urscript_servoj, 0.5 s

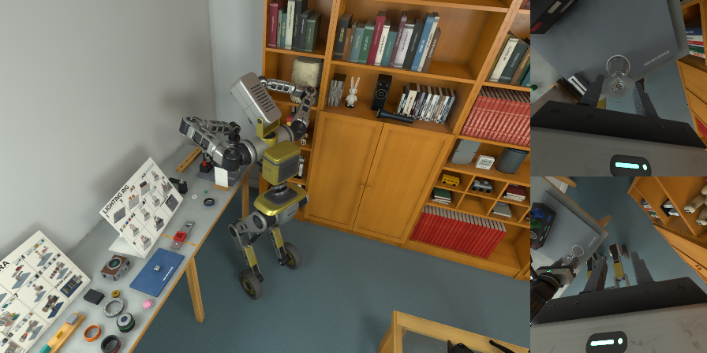R joints 123 57 -95 113 -64 104 65, 360 -230 311, 0 0 -100, -11 -99 0, 42. L joints 105 14 -110 115 -84 69 -98, 326 4 109, 2 -1 -100, -26 -97 0, 51. Torso joints 323. Base. Camera -973 930 1227, 58 -53 -62, -65 -76 3
servoj([2.1455, 0.9890, -1.6501, 1.9757, -1.1123, 1.8071, 1.1361]) # right
rq_move(157) # right
servoj([1.8337, 0.2461, -1.9179, 2.0006, -1.4629, 1.2077, -1.7089]) # left
rq_move(137) # left
set_torso([0.323])
set_base([0.000, 0.000, 0.0000])

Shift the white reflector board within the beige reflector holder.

servoj([1.8480, 0.2516, -1.9021, 2.0039, -1.4432, 1.2212, -1.7141]) # left
rq_move(102) # left
